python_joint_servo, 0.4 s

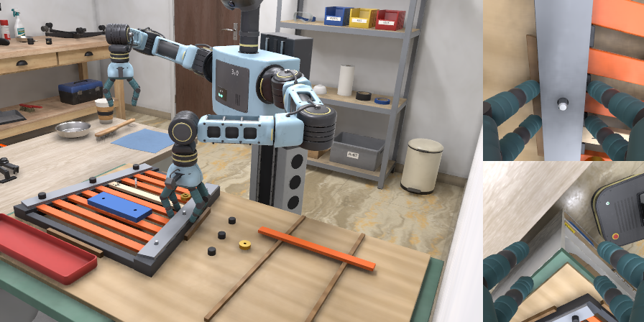R joints 112 64 -93 118 -74 100 75, 400 -240 198, 0 0 -100, -94 34 0, 60, tips 19 -38 131, 19 38 131, -19 37 131, -19 -38 131. L joints 77 69 -80 106 -95 89 -16, 457 320 53, 0 0 -100, 61 -80 0, 41, tips 19 29 131, 19 -29 131, -19 -29 131, -19 29 131. Torso joints 658. Base. Camera 903 1178 587, -54 -75 -38, -82 57 4
right.servo_j([1.948, 1.120, -1.621, 2.066, -1.289, 1.743, 1.313])
right.gripper.move(0.060)
right.move_thumb(0.019, -0.038, 0.131)
right.move_index(0.019, 0.038, 0.131)
right.move_middle(-0.019, 0.037, 0.131)
right.move_ring(-0.019, -0.038, 0.131)
left.servo_j([1.340, 1.196, -1.397, 1.847, -1.663, 1.549, -0.275])
left.gripper.move(0.041)
left.move_thumb(0.019, 0.029, 0.131)
left.move_index(0.019, -0.029, 0.131)
left.move_middle(-0.019, -0.029, 0.131)
left.move_ring(-0.019, 0.029, 0.131)
torso.move(0.658)
base.move(0.000, 0.000, 0.000)

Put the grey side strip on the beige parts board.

right.servo_j([1.948, 1.121, -1.620, 2.067, -1.289, 1.743, 1.313])
right.move_index(0.019, 0.038, 0.132)
right.move_middle(-0.019, 0.038, 0.131)
left.servo_j([1.351, 1.198, -1.388, 1.851, -1.654, 1.566, -0.274])
left.gripper.move(0.028)
left.move_thumb(0.019, 0.021, 0.129)
left.move_index(0.019, -0.017, 0.128)
left.move_middle(-0.019, -0.018, 0.128)
left.move_ring(-0.019, 0.017, 0.128)
